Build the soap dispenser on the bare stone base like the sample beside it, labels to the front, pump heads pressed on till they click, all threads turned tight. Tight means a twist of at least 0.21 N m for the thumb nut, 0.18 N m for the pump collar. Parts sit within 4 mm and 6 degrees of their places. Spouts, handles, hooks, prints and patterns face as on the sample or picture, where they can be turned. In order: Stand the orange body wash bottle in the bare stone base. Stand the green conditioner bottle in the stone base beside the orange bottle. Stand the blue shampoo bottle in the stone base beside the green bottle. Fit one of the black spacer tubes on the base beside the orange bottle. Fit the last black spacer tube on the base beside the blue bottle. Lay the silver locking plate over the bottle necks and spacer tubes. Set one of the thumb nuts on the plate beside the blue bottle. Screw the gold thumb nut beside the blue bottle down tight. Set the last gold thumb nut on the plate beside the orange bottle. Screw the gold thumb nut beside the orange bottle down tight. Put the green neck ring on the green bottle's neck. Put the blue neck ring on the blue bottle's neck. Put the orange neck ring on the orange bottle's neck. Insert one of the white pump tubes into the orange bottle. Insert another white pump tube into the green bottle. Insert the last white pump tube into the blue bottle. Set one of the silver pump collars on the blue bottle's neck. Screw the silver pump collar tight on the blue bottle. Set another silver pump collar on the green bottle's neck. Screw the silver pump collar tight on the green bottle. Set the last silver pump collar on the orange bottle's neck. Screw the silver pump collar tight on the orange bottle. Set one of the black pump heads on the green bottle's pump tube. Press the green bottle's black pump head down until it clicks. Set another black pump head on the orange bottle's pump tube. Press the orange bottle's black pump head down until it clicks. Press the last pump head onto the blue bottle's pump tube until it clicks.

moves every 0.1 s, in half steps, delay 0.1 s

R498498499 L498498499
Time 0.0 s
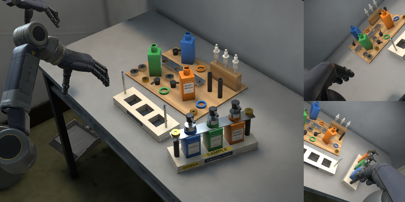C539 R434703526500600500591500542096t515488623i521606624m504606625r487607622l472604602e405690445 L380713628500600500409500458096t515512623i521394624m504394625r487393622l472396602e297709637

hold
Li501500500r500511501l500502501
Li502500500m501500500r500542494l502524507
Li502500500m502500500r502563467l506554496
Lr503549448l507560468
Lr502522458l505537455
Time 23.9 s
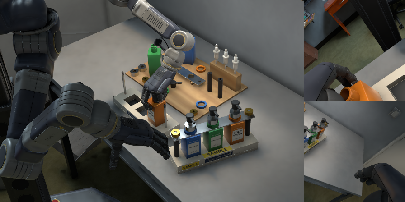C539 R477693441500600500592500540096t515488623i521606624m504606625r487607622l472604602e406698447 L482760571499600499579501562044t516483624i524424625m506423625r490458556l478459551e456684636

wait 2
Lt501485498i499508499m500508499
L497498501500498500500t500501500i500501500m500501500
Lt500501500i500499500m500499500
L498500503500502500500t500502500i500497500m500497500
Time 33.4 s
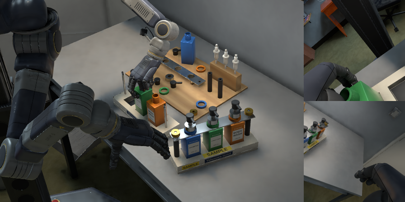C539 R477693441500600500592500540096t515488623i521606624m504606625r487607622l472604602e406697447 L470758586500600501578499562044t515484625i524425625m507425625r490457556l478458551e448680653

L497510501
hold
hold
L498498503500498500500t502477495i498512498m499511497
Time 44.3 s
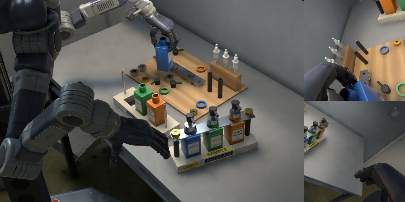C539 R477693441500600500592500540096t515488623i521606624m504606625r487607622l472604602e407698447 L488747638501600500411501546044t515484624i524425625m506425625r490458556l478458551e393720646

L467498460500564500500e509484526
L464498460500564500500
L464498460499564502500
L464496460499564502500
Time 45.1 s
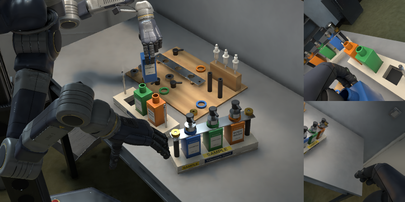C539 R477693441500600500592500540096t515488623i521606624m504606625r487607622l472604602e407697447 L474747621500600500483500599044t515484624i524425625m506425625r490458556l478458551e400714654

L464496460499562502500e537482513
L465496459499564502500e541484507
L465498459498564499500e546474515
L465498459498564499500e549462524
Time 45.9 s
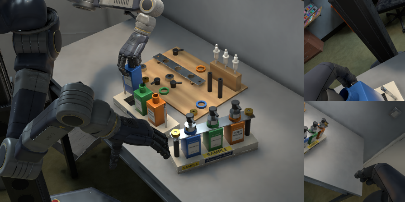C539 R477693441500600500592500540096t515488623i521606624m504606625r487607622l472604602e407698447 L459747602500600500575500566044t515484624i524425625m506425625r490458556l478458551e422699662

L492522494
hold
hold
hold
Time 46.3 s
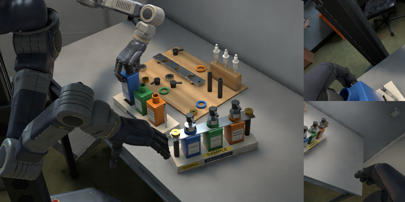C539 R477693441500600500592500540096t515488623i521606624m504606625r487607622l472604602e407698447 L458751601500600500579500561044t515484624i524425625m506425625r490458556l478458551e423699662

L498502503
L498508503497498501500
L498514503
L498518503
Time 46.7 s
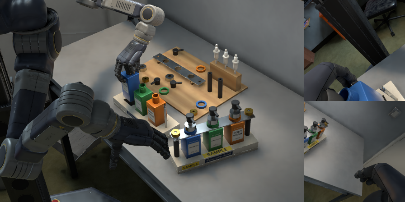C539 R477693441500600500592500540096t515488623i521606624m504606625r487607622l472604602e407698447 L458752601500600499578501562044t515484624i524425625m506425625r490458556l478458551e422700661

L499520502
L499520502
L497520501
L497520501
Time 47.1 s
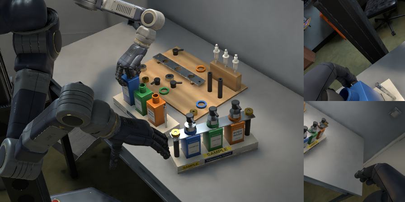C539 R477693441500600500592500540096t515488623i521606624m504606625r487607622l472604602e407698447 L458756601500600499578501562044t515484624i524425625m506425625r490458556l478458551e421701661

L497520501
L499520502
hold
L497502501
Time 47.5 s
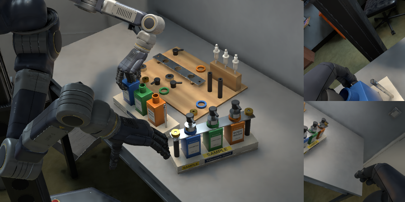C539 R477693441500600500592500540096t515488623i521606624m504606625r487607622l472604602e407698447 L458761601500600499578501562044t515484624i524425625m506425625r490458556l478458551e421703659

hold
hold
Lt501478496i499511498m500511497r500499500
L499500502500498500500t500492499i499504499m500504499
Lt500501500i500499500m500499500r500501500
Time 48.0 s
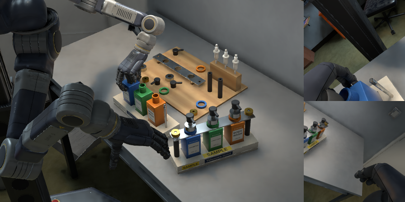C539 R477693441500600500592500540096t515488623i521606624m504606625r487607622l472604602e407698447 L458761601500600499578501562044t515484624i524425625m507425625r490458556l478458551e421703659

L497500501500502500500t500502500i500498500m500498500r500501500
Lt500503500i500497500m500497500
L499494502t500503500i500496500m500496500
L499472502500498500500t500507500i500492500m500492500r500500503l500502504
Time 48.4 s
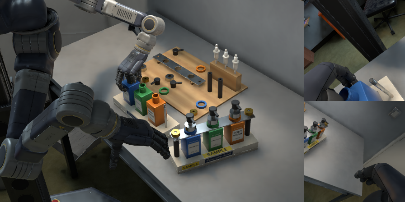C539 R477693441500600500592500540096t515488623i521606624m504606625r487607622l472604602e407698447 L458761601500600499579501562051t515488624i524422625m507422625r490458556l478458551e421703659

L503448502500496500500t500494500i500504500m500505500r500501510l501503509e505482513
L520428506500482500500t500486500i500512500m500512500e507474517
L538422512500468500500t500487500i500512500e509476516
L557446515500454500500t500490500i500505500m500505500e506486509
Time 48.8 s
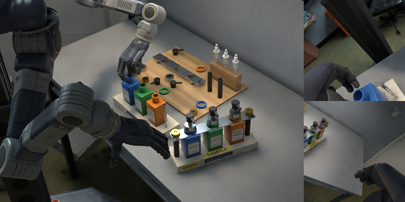C539 R477693441500600500592500540096t515488623i521606624m504606625r487607622l472604602e407697447 L463747602500600499570501572035t515479625i524429625m507429625r490459566l479461560e422698663

L569478516500444500500t500497500i500503500m500503500e503496502
L575500518500440500500t501500500i500500501m500501500
L574510520500440500500t501494499i500504500m500505499r500500499l500500499
L572514519500440500500t500499500i500501500m500501500r500501500l500499500
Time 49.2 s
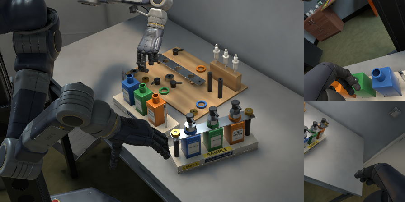C539 R478693441500600500592500540096t515488623i521606624m504606625r487607622l472604602e407697447 L479745606500600499532501595028t515475624i524431626m507432625r490459566l479461560e423698662

L572514519500440500500t500490498i499505499m500505499r500500499l500500499
L572512519501440498500t499501500i500499500m500499500r500500501l501500500e503502495
L573514517501440498500i500499500e505500496
L575514518501440498500l500500501
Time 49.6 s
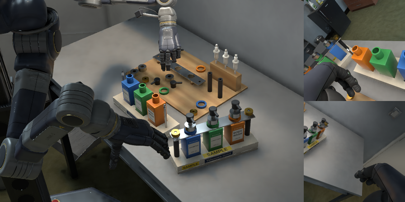C539 R477693441500600500592500540096t515488623i521606624m504606625r487607622l472604602e406697447 L496748610499600499486501599024t515472624i523432625m507433625r490460566l479461559e424699661

L574514520501440498500
L574512520501440498500
L573514517501440498500
L573514517501440498500e522496489
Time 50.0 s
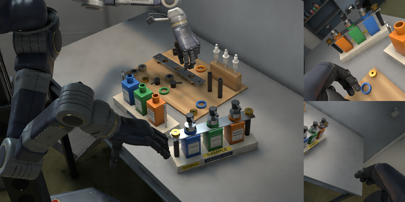C539 R477693441500600500592500540096t515488623i521606624m504606625r487607622l472604602e406697447 L511750614499600499449500586026t515474624i523432625m507432625r490460566l479461560e426700659

L573514517501440498500
L572516519501442498500
L569518516501444498500
L546528510501460498500
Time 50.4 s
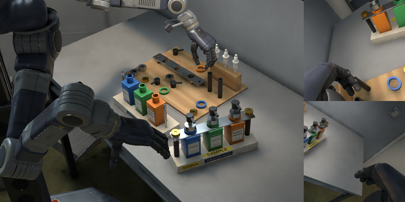C539 R477693441500600500592500540096t515488623i521606624m504606625r487607622l472604602e406698447 L527754617499600499416500555026t515474624i523432625m507432625r490460566l479461560e432699655

L521534505501480498500
L505524503
L499508502
L497500501501500498500
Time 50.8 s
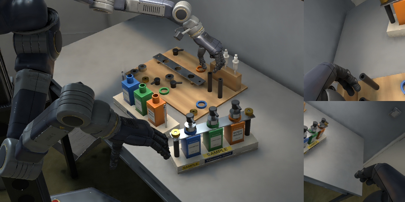C539 R477693441500600500592500540096t515488623i521606624m504606625r487607622l472604602e406698447 L533759619500600499409500542026t515474624i523432625m507432625r490460566l479461560e435700651

hold
hold
L497504501502490501500
L497512501502482501500
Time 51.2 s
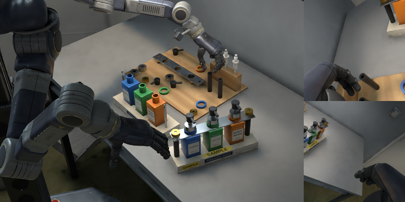C539 R477693441500600500592500540096t515488623i521606624m504606625r487607622l472604602e406698447 L533760619500600500409500541026t515474624i523432625m507432625r490460566l479461560e435700651

L497524501501488498500
L497532501e502504494
L496528502
L498518503500500500500t500496500i500504500m500504500
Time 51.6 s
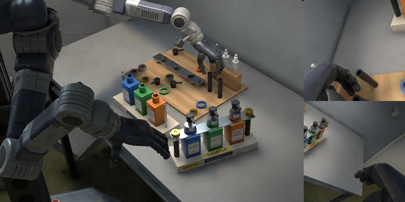C539 R477693441500600500592500540096t515488623i521606624m504606625r487607622l472604602e406698447 L532765618500600501406500535026t515474624i523432625m507432625r490460566l479461560e435701650

L499510502500498500500t500495500i500505500
L499502502500498500500i500505500m500504500
Lt500496500i500505500m500504500
L497498501t500497500i500505500m500504500
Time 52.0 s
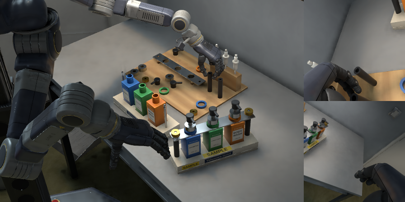C539 R477693441500600500592500540096t515488623i521606624m504606625r487607622l472604602e406698447 L533767619500600501406500534016t515469624i523438625m507437625r490460566l479461560e435701649

L497498501500502500500t500497500i500505500m500504500
Lt500501500i500501500m500505500
Lm500505500
Lm500502500
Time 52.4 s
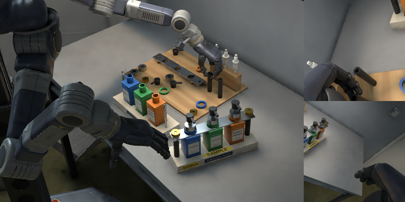C539 R477693441500600500592500540096t515488623i521606624m504606625r487607622l472604602e406698447 L533767619500600501406499534013t514469624i524440626m507442625r490460566l479461560e435701649

L497496501t501493499i500504499r500500499l500500499
L497476501t501491498i500505499m500500499r500500497l501500497
L496452499498498499500
L486434485498494499500m499503498r500500497l501500497
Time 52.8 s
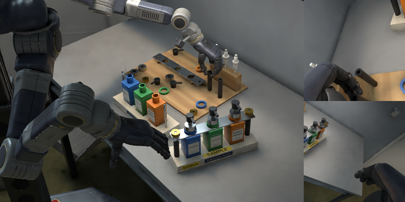C539 R478693441500600500592500540096t515488623i521606624m504606625r487607622l472604602e406698447 L533764618500600501406500534010t515467624i524441626m507441625r490460564l479461558e435701650

L471432465500490500500t500493498i499505498m499504498r500500497l501500497
L456442445500486500500t501491498i498506498m500505498r500500497
L444456430500482500500t501490497m500505498r500500497l500500498
L442462423502480501500t501489497r500500497l500500498e492514490
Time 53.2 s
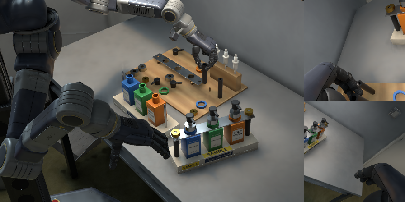C539 R477693441500600500592500540096t515488623i521606624m504606625r487607622l472604602e406698447 L525751609500600500403500526009t515467624i524442625m506442625r490460561l479461555e431701653

L442462423501480503500t501488496i499506498l500499498e503510485
L442460423499480502500m500505498r500499498l500499498
L442460423499480502500i499507498
L442460423500480500500t501489497r499499498l500499499
